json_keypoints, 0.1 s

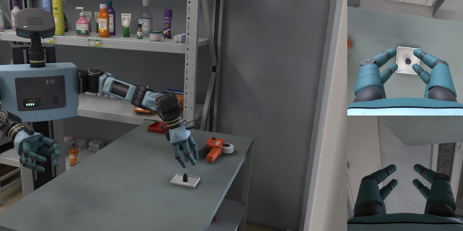R 680 -46 994, 83 45 -34, -48 88 0, 33, tips 18 -25 131, 19 25 131, -19 25 131, -19 -25 131. L 648 437 906, 25 31 -92, 77 -64 0, 32, tips 19 24 131, 19 -24 131, -19 -24 131, -19 24 131. Base. Camera 1724 -146 1436, -86 41 -29, 42 91 2
{"right": {"points": [580.7, -99.5, 1034.2, 692.7, -69.0, 993.7, 667.3, -22.1, 994.0], "thumb": [18.5, -24.7, 130.8], "index": [18.6, 24.9, 131.3], "middle": [-18.6, 24.9, 131.2], "ring": [-18.6, -25.0, 131.2]}, "left": {"points": [617.9, 400.2, 1015.8, 668.3, 420.3, 905.7, 628.1, 454.0, 905.9], "thumb": [18.6, 24.1, 131.1], "index": [18.6, -24.5, 131.2], "middle": [-18.6, -24.2, 130.7], "ring": [-18.6, 24.4, 131.2]}, "base": [0.0, 0.0, 0.000]}

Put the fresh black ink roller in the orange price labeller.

{"right": {"points": [580.7, -99.3, 1034.2, 692.7, -68.8, 993.7, 667.2, -21.8, 994.0], "thumb": [18.5, -25.2, 130.9], "index": [18.6, 25.1, 131.3], "middle": [-18.6, 25.2, 131.2], "ring": [-18.6, -25.2, 131.3]}, "left": {"points": [624.6, 398.4, 1009.5, 678.3, 417.7, 900.7, 640.5, 453.5, 900.8], "index": [18.6, -24.2, 131.1], "middle": [-18.6, -23.8, 130.3], "ring": [-18.6, 24.3, 131.2]}}
